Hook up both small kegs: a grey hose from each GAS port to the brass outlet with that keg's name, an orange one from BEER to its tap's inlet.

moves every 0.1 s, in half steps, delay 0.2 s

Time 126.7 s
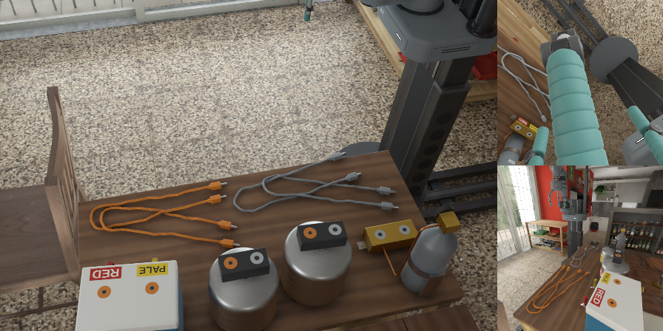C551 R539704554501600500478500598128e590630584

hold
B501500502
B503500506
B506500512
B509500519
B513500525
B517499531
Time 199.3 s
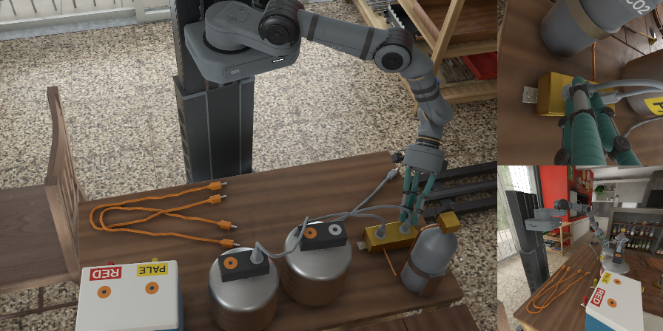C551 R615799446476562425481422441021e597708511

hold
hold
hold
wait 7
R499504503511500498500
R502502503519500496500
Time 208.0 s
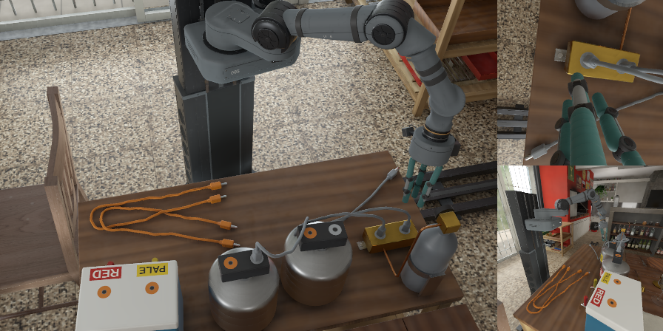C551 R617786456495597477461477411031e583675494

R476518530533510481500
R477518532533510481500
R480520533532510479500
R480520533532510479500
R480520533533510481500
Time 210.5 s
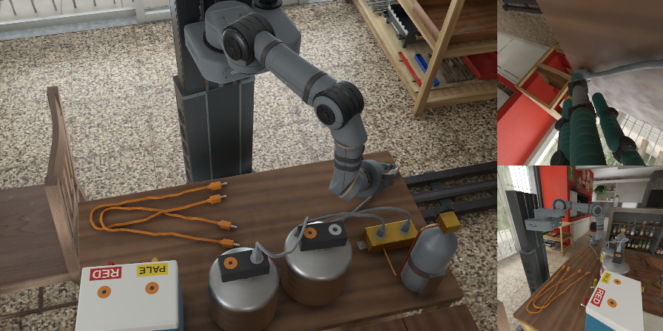C551 R611808493557559558459581458031e557708462

R508512509
R504504502498502501469
hold
R503500501500500500500
hold
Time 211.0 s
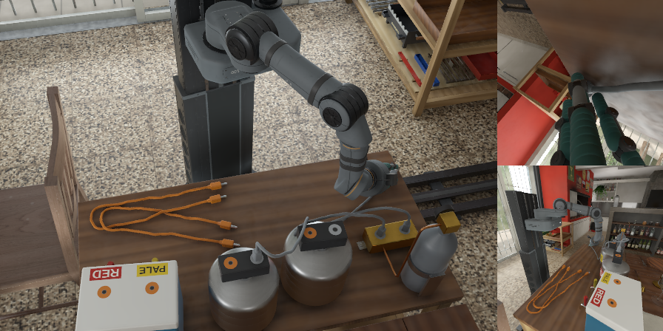C551 R615813497557559557458581458029e561713466

hold
hold
hold
hold
hold
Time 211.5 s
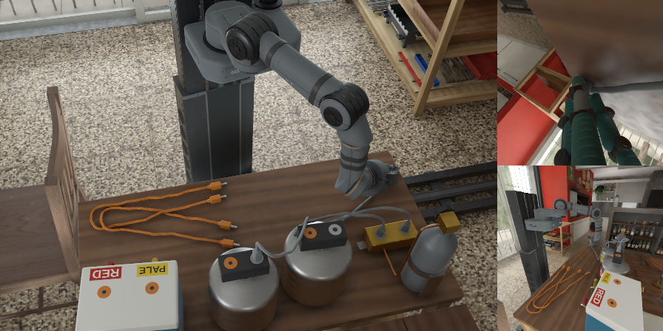C551 R615813497557559557458581458021e561713466

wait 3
R498498501
hold
R500500500
hold
hold
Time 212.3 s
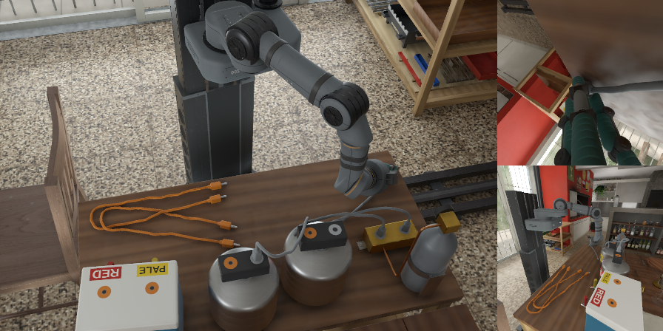C551 R615813497557559557458581458021e561712466

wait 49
R498482492489500509500
R493460483479498519500
R483442468473496525500
R475432454473496525500
R468430438475498524500
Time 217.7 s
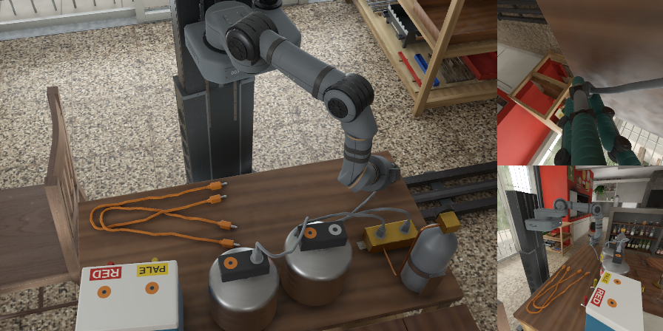C551 R614809495553567552453575452021e563703467

R465432428475498524500
R463432425475496524500
R460434424475496524500
R456436421473498525500
R455438420473498525500
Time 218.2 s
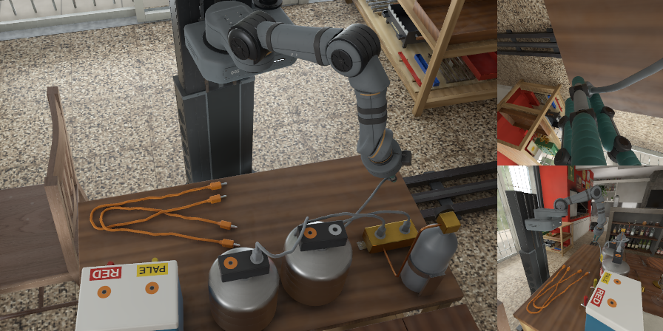C551 R606791479536587535442550436021e560673471

R453438421473498525500
R451438420471498526500
R450438423471498526500
R448438424473498525500
R447436422473498525500
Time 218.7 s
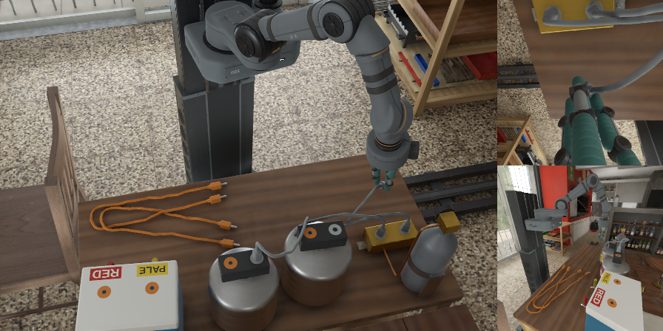C551 R594773458515598513436520426021e554657477

R443436422471498526500
R442436425471500526500
R440436426471500526500
R439438427471498526500
R435440429473498525500
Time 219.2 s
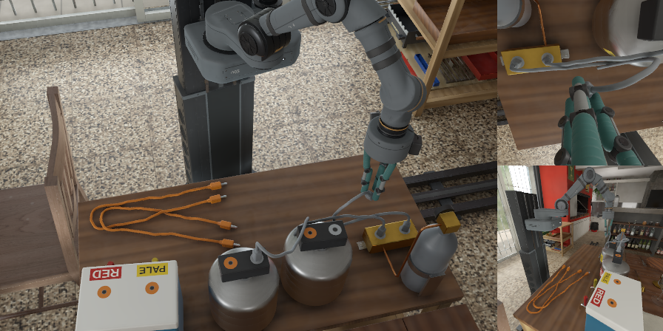C551 R580756438494599488437487424021e550649482

R432448431473498525500
R432462436471498526500
R448492454471500526500
R470518473473500525500
R488518488482498517500
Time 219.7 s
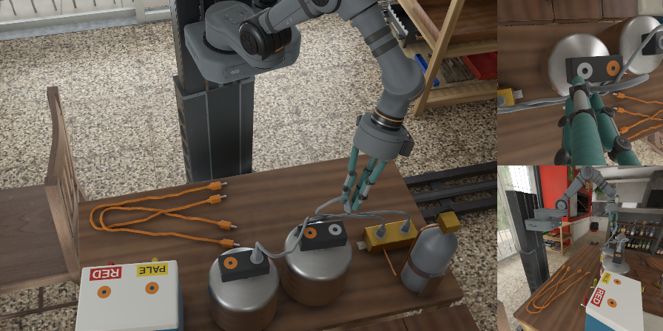C551 R563742420474590465444456429021e548646484

hold
R497500499
hold
hold
hold
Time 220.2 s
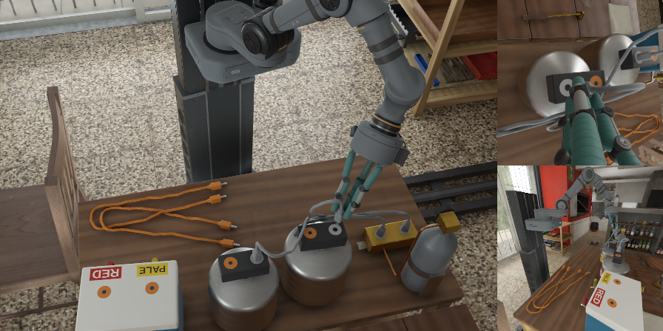C551 R559745417465581454451442435021e552649484

hold
R500500500
hold
hold
hold
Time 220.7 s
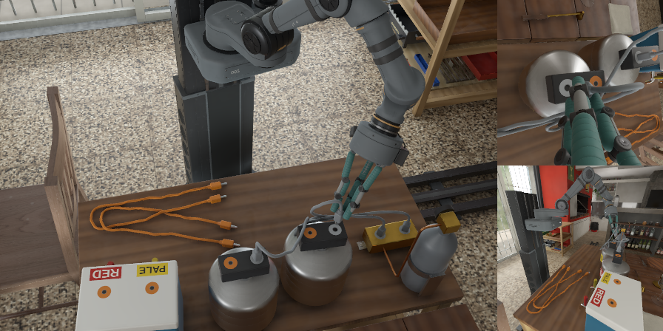C551 R559745416465581454451442435021e552649484

hold
hold
hold
hold
hold
R500500500
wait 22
R498512501
R497522499
R497522499
R500516500
R500514500
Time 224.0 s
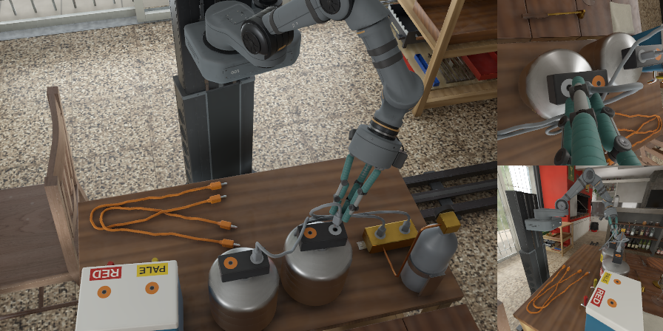C551 R559748416464581454451442435021e553650483

R500514500
R500514500
R500514500
hold
hold
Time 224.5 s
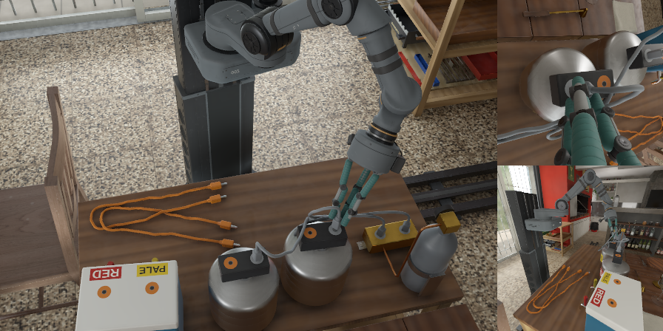C551 R559752416465581453451441436021e554652482

hold
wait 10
R499512498
R499518498
R498524497503500498500
R498524497
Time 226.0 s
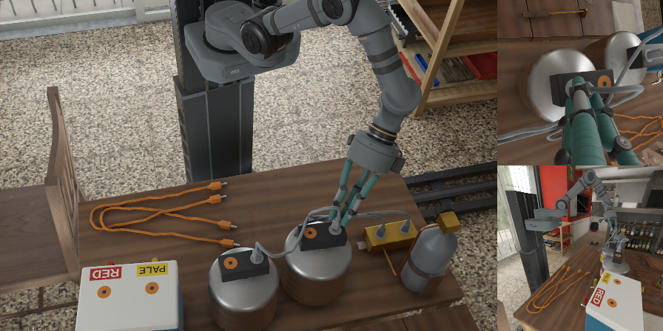C551 R559752416464581453451441436021e555652481

R498522497
hold
hold
hold
hold
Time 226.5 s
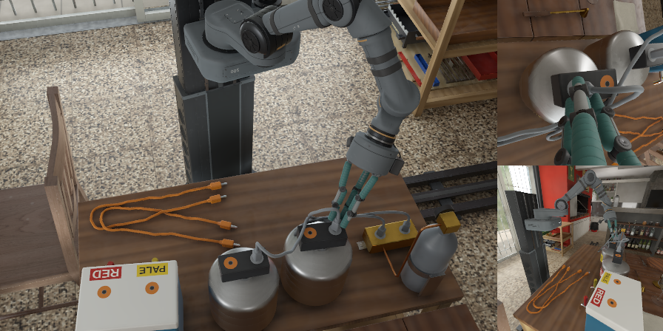C551 R559754416465581453451441436021e555653481

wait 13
R498516497
hold
R498520497
R497524495
R497526495
hold
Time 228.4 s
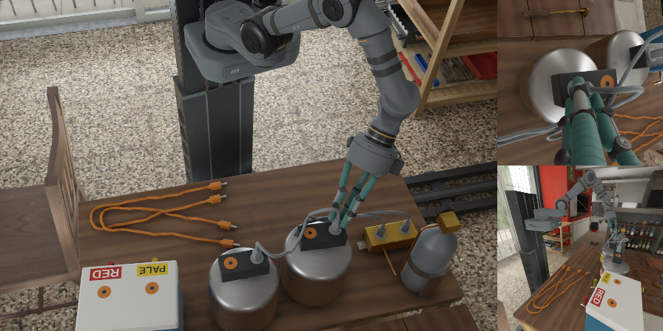C551 R559754416465581453451441436021e555653481

hold
hold
R498514497
R499506498503500501500
R502500499501500502500
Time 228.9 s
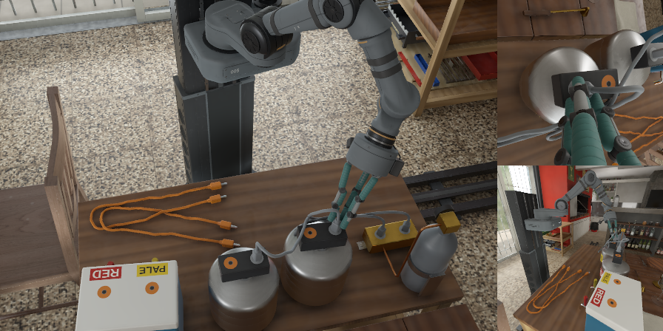C551 R559755416465581453451441436021e555654480

R501496502
hold
R501494502
hold
hold
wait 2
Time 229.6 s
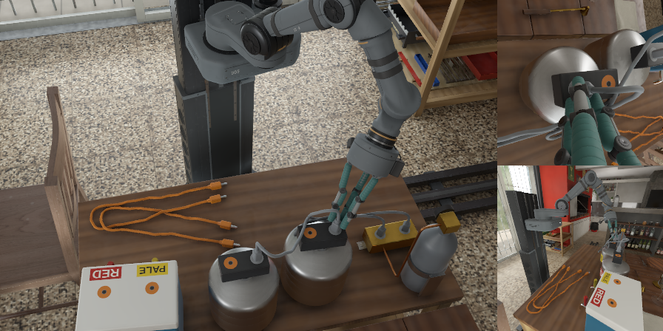C551 R559754416464581454451442435021e555653481

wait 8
R501498502498500501513
R500500500500500500500
R500502500
hold
hold
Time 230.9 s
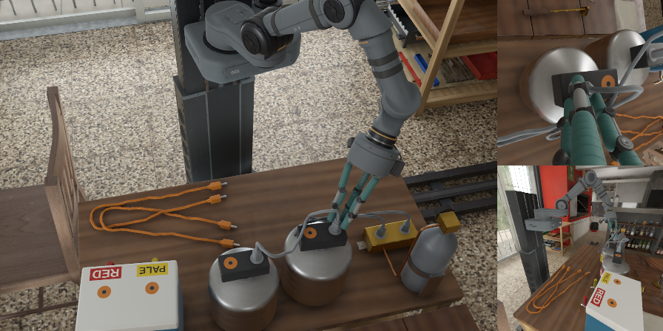C551 R559754416464581454451442435028e555653481

hold
hold
R498504501508500493500
R498502501516500488500
R497500499520502483500
R497502499519500484500
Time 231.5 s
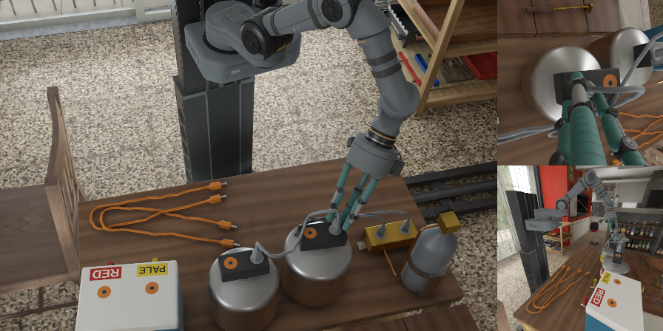C551 R559754416467584457449446433034e554653480

R497502499511500491500
R500500500505500497466
R503502501
hold
hold
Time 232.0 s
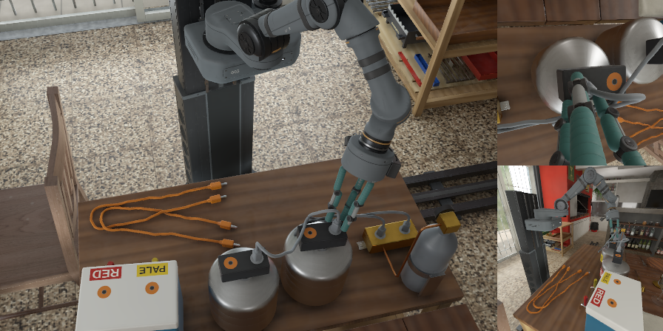C551 R559754416474591467445458428030e548651477

hold
hold
R500502500
R499508498
R499514498
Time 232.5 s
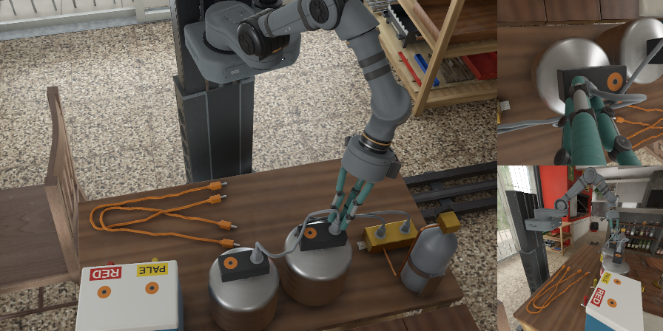C551 R559755416474591467445458428021e548651477

R498518497502500499500
R498524497503500498500
hold
R498522497
R499514498
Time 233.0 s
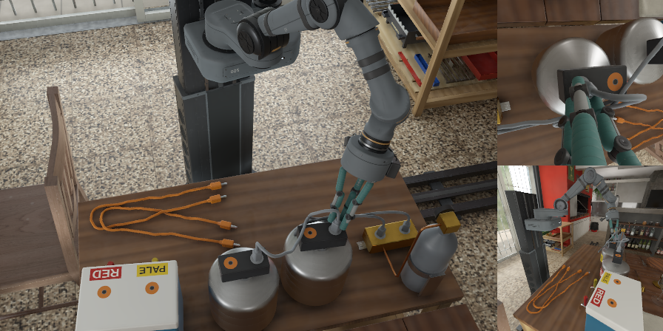C551 R559755416475591466444458428021e548652477

R500504500503500501500
R500498500501500502500
R501492502
R501490502
hold
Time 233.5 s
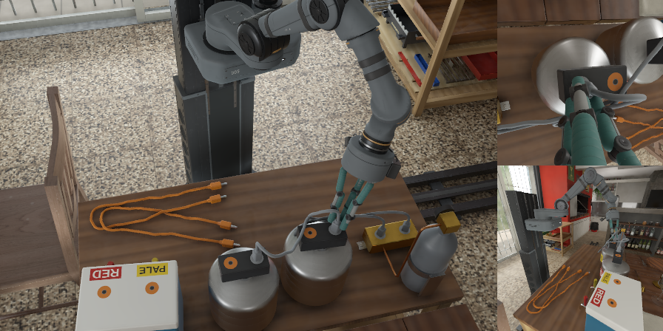C551 R559755416474591467445458428021e548651477

hold
hold
hold
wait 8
R501496502497500499513
R500500500
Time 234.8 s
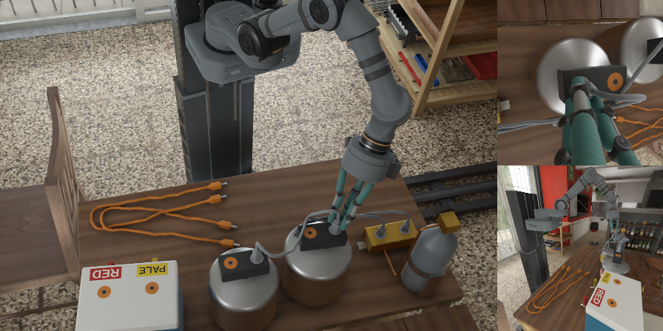C551 R559755416474591468445459428021e548651477

R500504500500500500500
hold
hold
hold
hold
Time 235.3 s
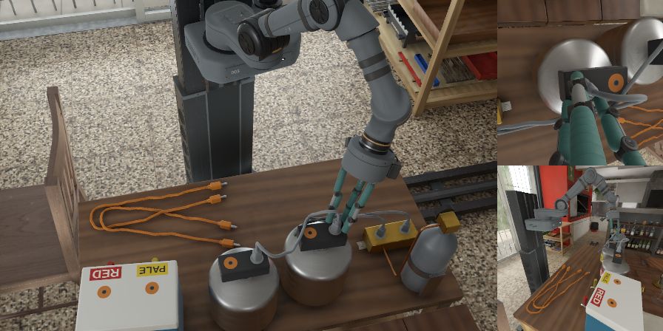C551 R559755416475591467444459428034e548651477

hold
hold
R508474509500500500497
R512446521502502499497
R500430535505508488500
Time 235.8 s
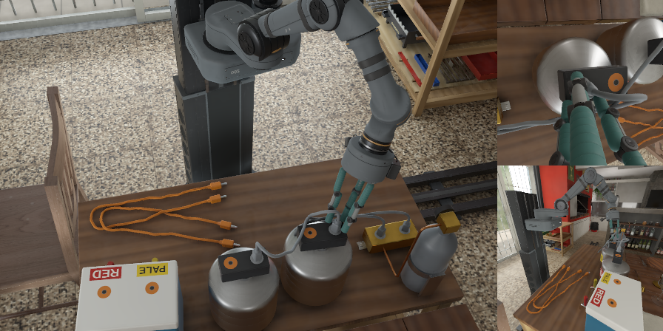C551 R559755416474591467444459428034e548652477

R477434539509516476500
R439458538512520470500
R411488534514520469500
R400510531514520469500
R400522527514520469500
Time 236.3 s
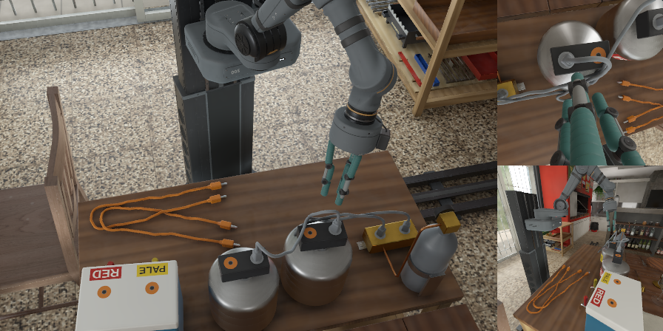C551 R552740425488596475430474433031e535640485

R402530523514522469500
R403536520511522468500
R404540519511520468500
R407544520514520469500
R409550519514520469500
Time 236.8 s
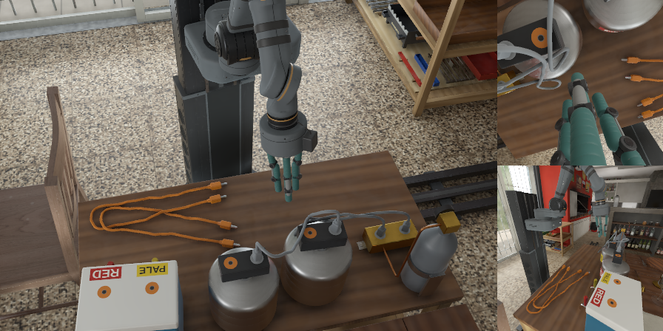C551 R526747432513598485415504447031e508634485

R412554517511520468500
R414556516511520468500
R416558515511520468500
R420564514511520468500
R422568513510520469500
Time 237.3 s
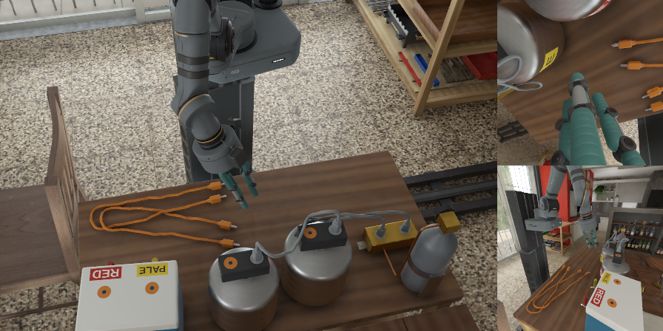C551 R502761437539592492413534466031e479641473

R425572511510520469500
R430574511511518471500
R435582512511520471500
R443586510511520471500
R457588506511520471500
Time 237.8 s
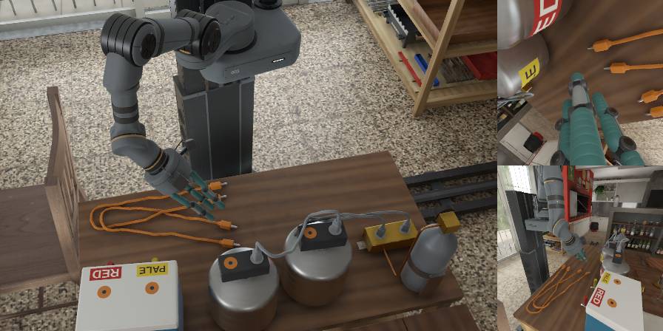C551 R482781440563577492423562486031e446663461

R472584503511520471500
R491570501511522471500
R504552500510520473500
R506528499507512484500
hold
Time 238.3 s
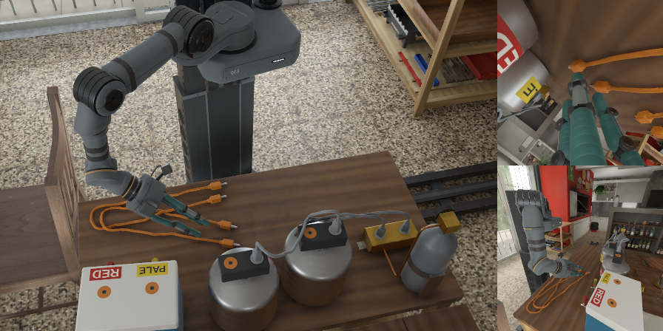C551 R475802441581557485444582507031e424699462

hold
hold
hold
hold
R499500498
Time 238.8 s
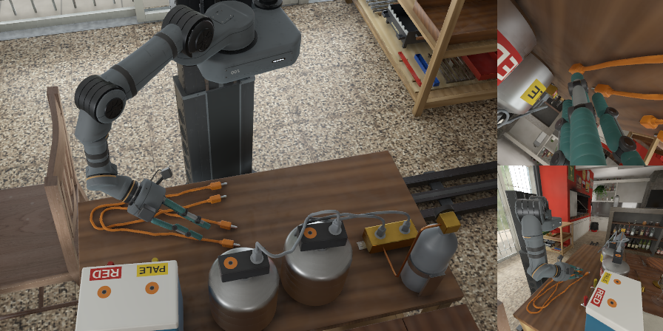C551 R475804441583553483448585511031e422707464

hold
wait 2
R530512492499502498500
R558524484
R566532482
R556534485
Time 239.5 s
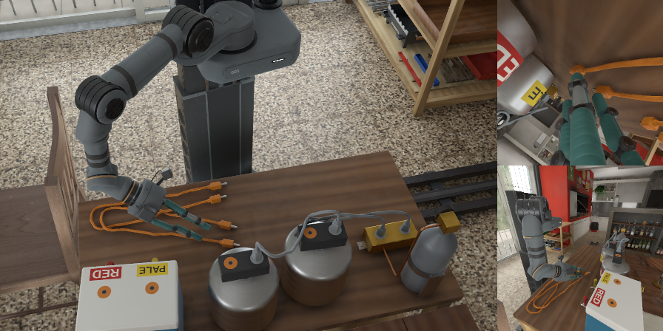C551 R477805440583553483448585511031e424708463

R539530491
R523520496
R511510498
R503502498498500501469
hold
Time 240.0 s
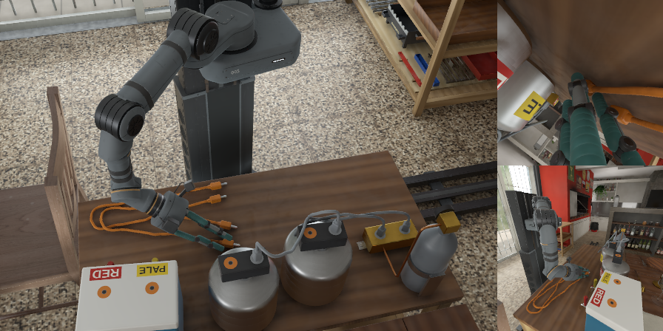C551 R490813437583553483448585511031e433715457

R503502498500500500500
hold
hold
hold
hold
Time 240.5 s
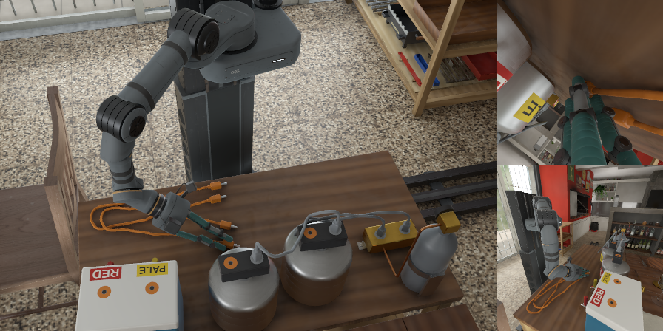C551 R491813437583553483448585511022e434715457

hold
hold
hold
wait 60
R501480502499492514500
R504458502497484527500
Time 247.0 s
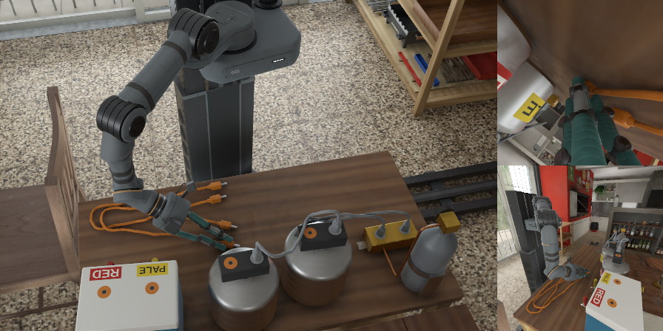C551 R491813437583553483448585511021e434715457

R509438504497480534500
R513426506496480533500
R514420508496480533500
R517420509498478532500
R520420507497476530500
